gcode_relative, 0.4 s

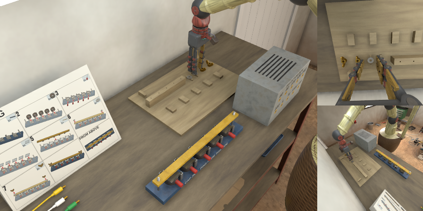R 745 86 912, 0 0 -100, -16 99 0, 40. Base. Camera -99 910 1740, 60 -44 -67, -59 -81 0

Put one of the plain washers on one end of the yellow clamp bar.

G91 G1 X0.7 Y1.3 Z-1.1
